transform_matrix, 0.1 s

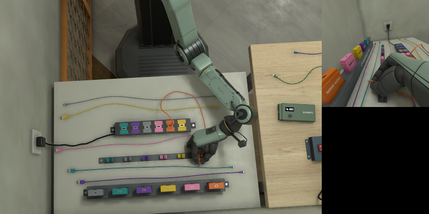R 656 109 871, 68 -16 -72, -18 -98 6, 0, tips 19 48 148, 22 66 150, 8 54 76, -15 60 107. Base. Camera 718 -51 2269, -20 1 -98, 5 100 0
matrix: 0.714 -0.178 0.677 0.656 -0.090 -0.983 -0.163 0.109 0.694 0.056 -0.717 0.871; gripper: 0.000; thumb: 0.019 0.048 0.148; index: 0.022 0.066 0.150; middle: 0.008 0.054 0.076; ring: -0.015 0.060 0.107
base: 0.000 0.000 0.000

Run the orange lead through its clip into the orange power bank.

matrix: 0.713 -0.186 0.676 0.659 -0.102 -0.981 -0.163 0.111 0.694 0.047 -0.718 0.869; thumb: 0.021 0.061 0.143; index: 0.024 0.052 0.145; middle: 0.008 0.053 0.076; ring: -0.015 0.059 0.107
